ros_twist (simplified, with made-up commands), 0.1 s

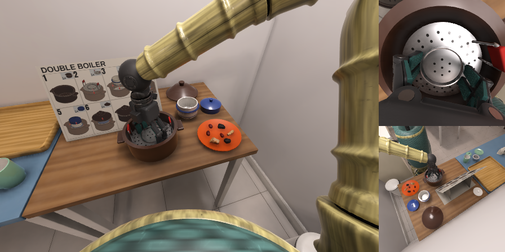R 509 141 64, -1 0 -100, -53 -85 1, 90. Head -1 44. Camera 133 -1 464, 72 -1 -69, -1 -100 0

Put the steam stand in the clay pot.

twist: {linear: {x: 0.000, y: -0.006, z: -0.081}, angular: {x: 0.00, y: 0.00, z: 0.00}}
gripper: {position: 0.081}
head: {pan: 0.00, tilt: 0.00}
